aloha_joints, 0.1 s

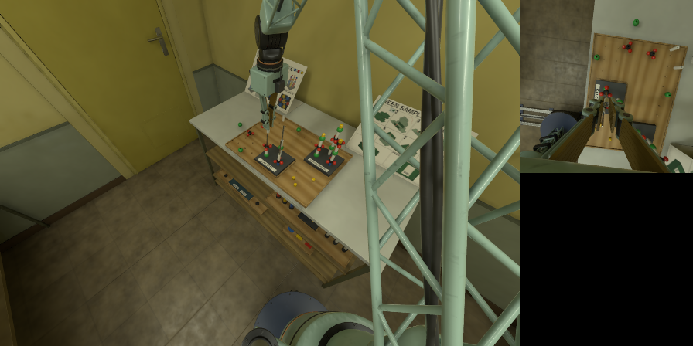R joints -37 38 94 -1 48 -32, 677 493 250, 0 -1 -100, 94 -34 0, 13. Torso joints 163. Base. Camera 47 242 784, 54 25 -80, 42 -91 0
[-0.654, 0.670, 1.642, -0.013, 0.839, -0.564, 0.07, 0.163, 0.000, 0.000, 0.000]

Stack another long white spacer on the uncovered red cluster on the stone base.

[-0.652, 0.673, 1.649, 0.001, 0.819, -0.576, 0.05, 0.163, 0.000, 0.000, 0.000]
